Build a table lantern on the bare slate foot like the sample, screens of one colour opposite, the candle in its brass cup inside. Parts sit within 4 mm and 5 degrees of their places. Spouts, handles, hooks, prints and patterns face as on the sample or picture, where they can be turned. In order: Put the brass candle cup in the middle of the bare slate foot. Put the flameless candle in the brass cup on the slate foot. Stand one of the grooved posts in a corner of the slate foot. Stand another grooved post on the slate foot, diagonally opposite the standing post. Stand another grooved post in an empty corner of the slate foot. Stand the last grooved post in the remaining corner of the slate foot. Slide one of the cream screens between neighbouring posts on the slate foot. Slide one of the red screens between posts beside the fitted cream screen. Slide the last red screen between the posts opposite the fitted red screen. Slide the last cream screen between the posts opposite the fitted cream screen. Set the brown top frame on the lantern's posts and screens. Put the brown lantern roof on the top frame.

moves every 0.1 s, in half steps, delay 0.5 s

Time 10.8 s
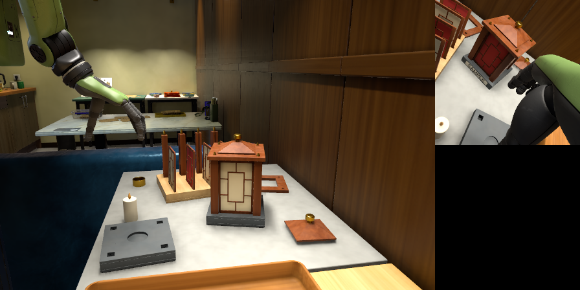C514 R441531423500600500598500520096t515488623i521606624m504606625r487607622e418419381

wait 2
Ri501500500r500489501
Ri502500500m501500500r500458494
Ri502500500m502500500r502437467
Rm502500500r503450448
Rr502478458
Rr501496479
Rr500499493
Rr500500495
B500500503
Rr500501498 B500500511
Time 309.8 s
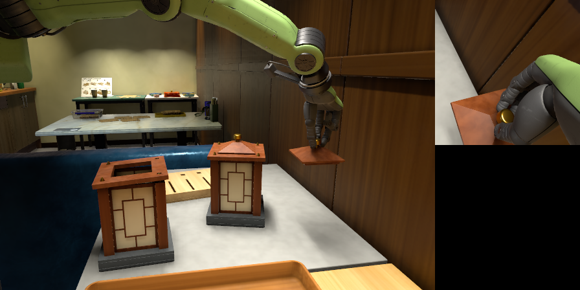C514 R558532421499600501570500572013t515530624i524559625m505559625r490543555e477454401

R496454500e500456500
R496452500e500456500
R498452500e500456502
R498450502e500454502
R496450502e500454502
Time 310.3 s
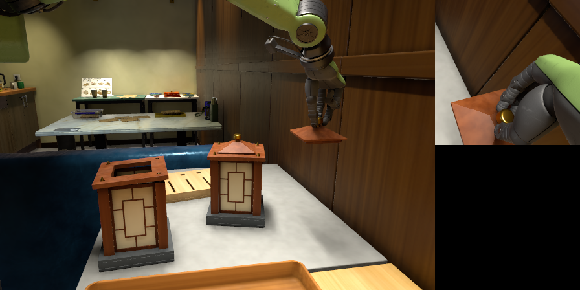C514 R558519421500600501570500572013t515530624i524559625m505559625r490543555e477442401

R498452500e500454500
R498458500e500456500
R496464500e500458498
R498470500e500466498
R498478500e500478500
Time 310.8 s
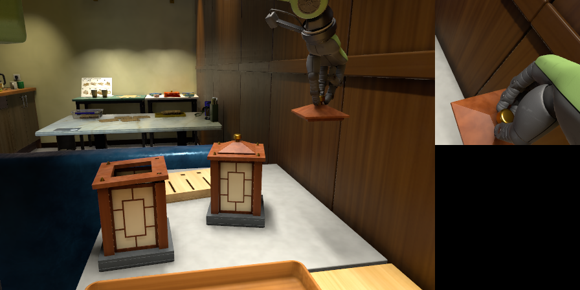C514 R558507421499600501570500572013t515530624i524559625m505559625r490543555e477429401

R500486502e500488500
hold
hold
hold
hold
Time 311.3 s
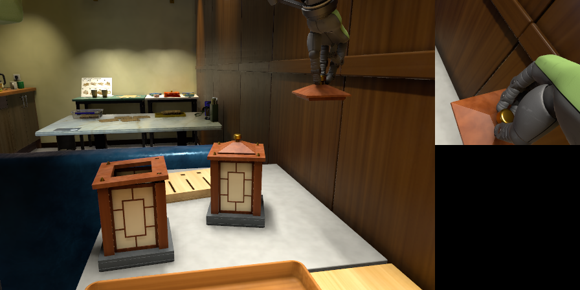C514 R558497421500600500570500571013t515530624i524559625m505559625r490543555e477420401

hold
B500500496
B500500485
B500500470
R498498494 B500500455
B500500444
R499498492 B500500435
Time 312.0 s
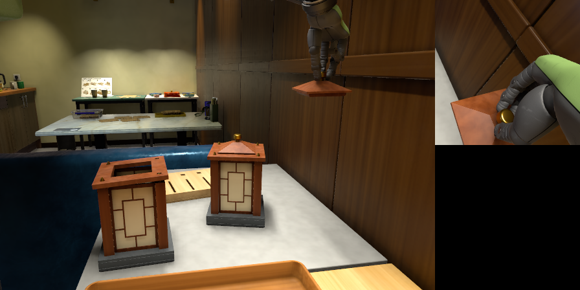C514 R558496421500600500570500571013t515530624i524559625m505559625r490543555e477419400

R498498496 B500500430
R498498500t501521493i497487495m500492497 B500500426
B500500426
B500500429
B500500436
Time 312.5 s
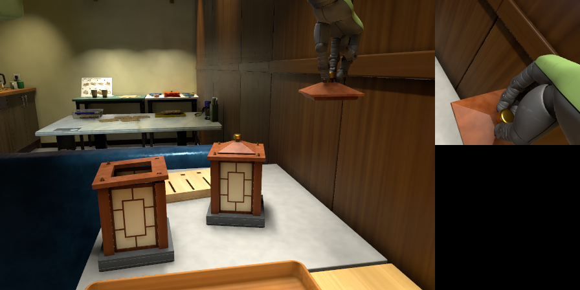C514 R554497391500600500580500560013t515530624i524559625m505559625r490543555e469419380

B500500446
R502498504 B500500458
B500500471
R504498506 B500500486
R504498506
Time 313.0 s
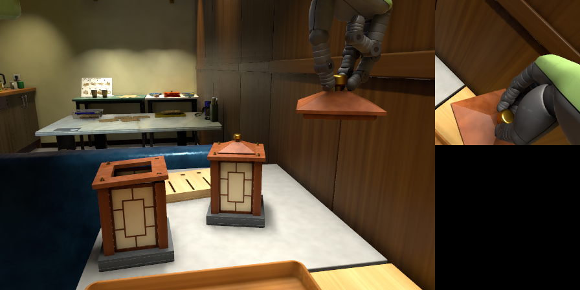C514 R534497338500600500593500537013t514531624i523559625m505559625r490543555e450419350

hold
hold
hold
hold
R493500508502494500500
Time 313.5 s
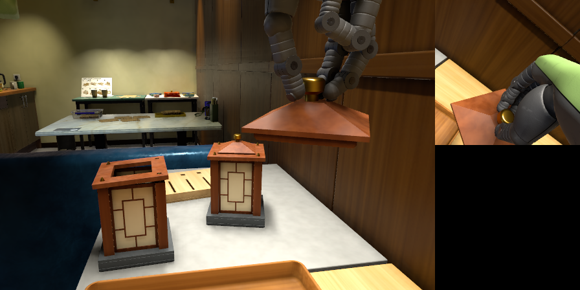C514 R522497318500600500597499526013t514531624i523559625m505559625r490543555e442419342

R489502519504488502500
R482506533508482505500
R477510543510476505500
R472520558510470505500
R465530574510466505500
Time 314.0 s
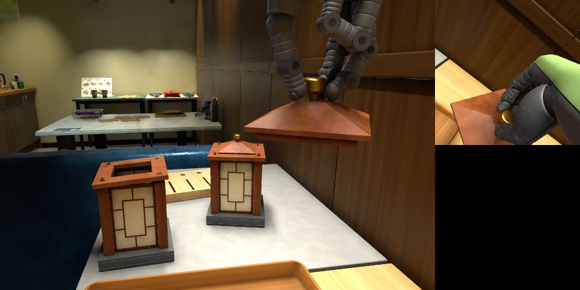C514 R522497318500600500596500527013t514531624i523559625m505559625r490543555e442419342

R458532581512464505500
R454530583514464507500
R450526581513464509500
R449522577513466509500
R447516575513466509500
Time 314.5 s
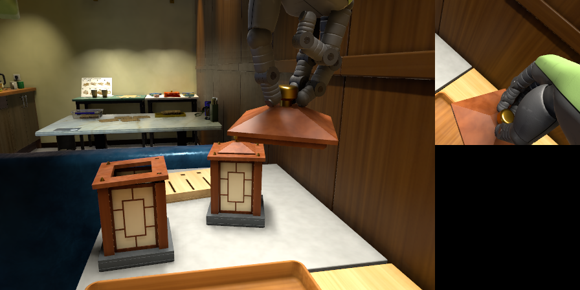C514 R516500330495600507588501547013t514531624i523559625m505559625r490543555e441420341

R443516578515466509500
R442520582513470509500
R442528586510474505500
R448536589504480500500
R452542591498486496500t503521493
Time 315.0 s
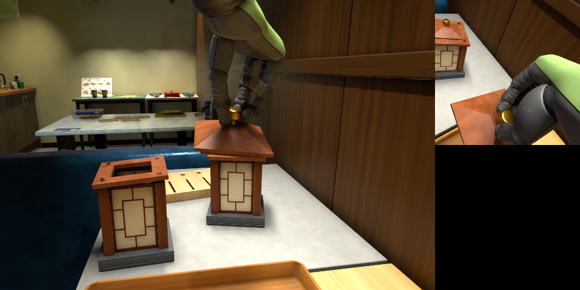C514 R504508352485598516569499573013t514531624i523559625m505559625r490543555e440420340

R456542585495494492500
R458540579491500489500
R461534570489504489500
R462528562487506487500
R462522556487508487500
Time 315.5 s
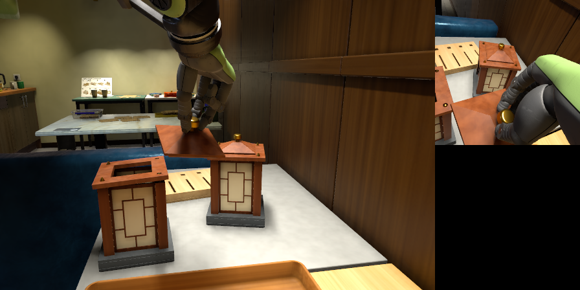C514 R489516374477596518549495587013t514531624i523559625m505559625r490543555e442419341

R461514549487510487500
R457508543487510487500
R453502537487510487500
R450498531487510487500
R444494526487508489500
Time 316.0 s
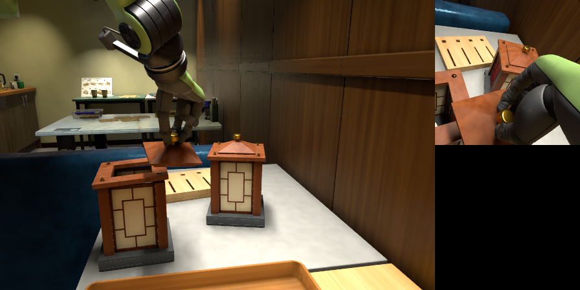C514 R478526393487599508550499586013t514531624i523559625m505559625r490543555e442420341

R442494520492506493500
R445496516
R457500513504500502500
R471504508508496505500
R486504505
